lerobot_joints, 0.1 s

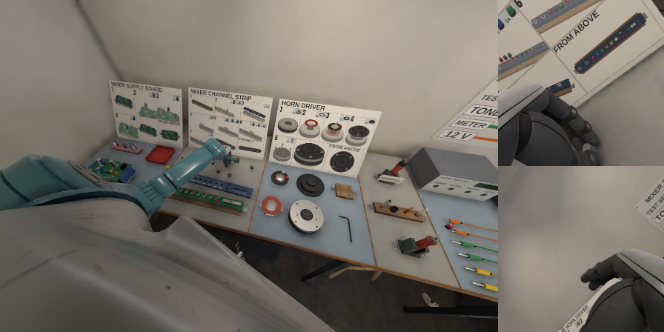R joints 9 44 20 106 121 -59 36, 438 -300 448, 0 100 10, 100 0 2, 96, tips 15 -12 123, 21 106 124, 4 106 125. L joints 11 33 -8 84 11 -59 41, 478 442 18, 0 0 -100, -86 -51 0, 5, tips 15 -34 124, 24 -54 126, 7 -56 125. Torso joints 429. Base. Head 35 50. Camera 96 44 642, 53 37 -77, 57 -82 0
{"right_j1.pos": 9.4, "right_j2.pos": 43.8, "right_j3.pos": 20.1, "right_j4.pos": 105.7, "right_j5.pos": 121.3, "right_j6.pos": -58.8, "right_j7.pos": 36.4, "right_grip.pos": 100, "right_thumb_x.pos": 15.0, "right_thumb_y.pos": -12.0, "right_thumb_z.pos": 123.1, "right_index_x.pos": 21.2, "right_index_y.pos": 105.6, "right_index_z.pos": 124.3, "right_middle_x.pos": 4.0, "right_middle_y.pos": 106.3, "right_middle_z.pos": 125.3, "left_j1.pos": 11.1, "left_j2.pos": 33.3, "left_j3.pos": -8.0, "left_j4.pos": 84.1, "left_j5.pos": 10.8, "left_j6.pos": -59.2, "left_j7.pos": 40.7, "left_grip.pos": 6, "left_thumb_x.pos": 15.2, "left_thumb_y.pos": -34.4, "left_thumb_z.pos": 124.0, "left_index_x.pos": 24.3, "left_index_y.pos": -54.1, "left_index_z.pos": 125.7, "left_middle_x.pos": 6.7, "left_middle_y.pos": -55.6, "left_middle_z.pos": 125.3, "t1.pos": 429.2, "forward.pos": 0.0, "left.pos": 0.0, "turn_left.pos": 0.0, "pan.pos": 35.0, "tilt.pos": 50.0}

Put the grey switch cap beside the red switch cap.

{"right_j1.pos": 9.3, "right_j2.pos": 43.8, "right_j3.pos": 20.2, "right_j4.pos": 105.7, "right_j5.pos": 121.3, "right_j6.pos": -58.8, "right_j7.pos": 36.4, "right_grip.pos": 100, "right_thumb_x.pos": 15.0, "right_thumb_y.pos": -12.0, "right_thumb_z.pos": 123.1, "right_index_x.pos": 21.2, "right_index_y.pos": 105.6, "right_index_z.pos": 124.3, "right_middle_x.pos": 4.0, "right_middle_y.pos": 106.3, "right_middle_z.pos": 125.3, "left_j1.pos": 10.4, "left_j2.pos": 33.5, "left_j3.pos": -7.5, "left_j4.pos": 86.1, "left_j5.pos": 10.3, "left_j6.pos": -60.2, "left_j7.pos": 41.3, "left_grip.pos": 2, "left_thumb_x.pos": 15.1, "left_thumb_y.pos": -35.5, "left_thumb_z.pos": 123.9, "left_index_x.pos": 24.2, "left_index_y.pos": -50.9, "left_index_z.pos": 125.6, "left_middle_x.pos": 6.7, "left_middle_y.pos": -51.7, "left_middle_z.pos": 125.2, "t1.pos": 429.2, "forward.pos": 0.0, "left.pos": 0.0, "turn_left.pos": 0.0, "pan.pos": 35.1, "tilt.pos": 50.0}
